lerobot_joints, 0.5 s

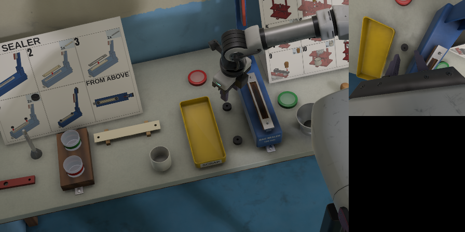R joints 25 97 -100 106 -94 75 46, 704 234 85, 14 5 -99, 59 -80 5, 39. Torso joints 657. Camera -313 453 1384, 60 -3 -80, -19 -98 -10
{"j1.pos": 24.9, "j2.pos": 96.9, "j3.pos": -99.9, "j4.pos": 106.5, "j5.pos": -94.1, "j6.pos": 74.6, "j7.pos": 45.8, "grip.pos": 35, "t1.pos": 656.9}

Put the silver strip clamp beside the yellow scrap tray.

{"j1.pos": 32.2, "j2.pos": 101.7, "j3.pos": -97.1, "j4.pos": 120.2, "j5.pos": -102.4, "j6.pos": 74.6, "j7.pos": 74.4, "grip.pos": 38, "t1.pos": 656.8}
